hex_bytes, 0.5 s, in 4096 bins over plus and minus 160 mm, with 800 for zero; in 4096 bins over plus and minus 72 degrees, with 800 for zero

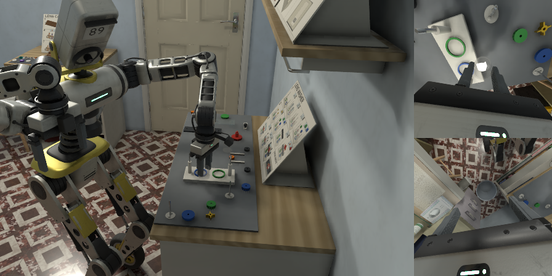R -343 459 710, 0 100 0, 49 0 87, 110. L 5 695 992, -1 100 0, -54 0 -84, 39. Base. Camera 1539, 1 50 87, 100 -2 0

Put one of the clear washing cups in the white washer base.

8008008008008008000008E84AD874804803528B8B800800800
